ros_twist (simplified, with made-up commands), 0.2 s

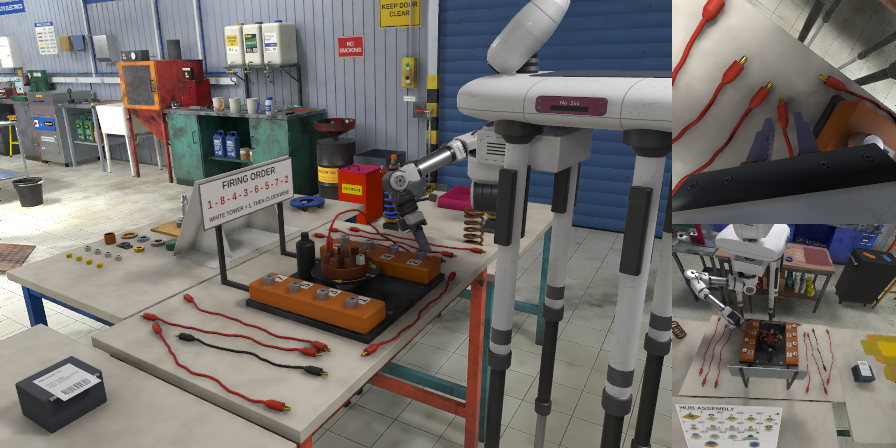R 476 -38 60, -39 -15 -91, -78 58 23, 28. Base. Camera -422 1270 662, 66 -68 -31, -72 -69 -4

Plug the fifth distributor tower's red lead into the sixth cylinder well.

twist: {linear: {x: -0.027, y: -0.010, z: -0.078}, angular: {x: -0.14, y: 0.09, z: -0.17}}
gripper: {position: 0.028}
cmd_vel: {linear: {x: 0.000, y: 0.000}, angular: {z: 0.00}}
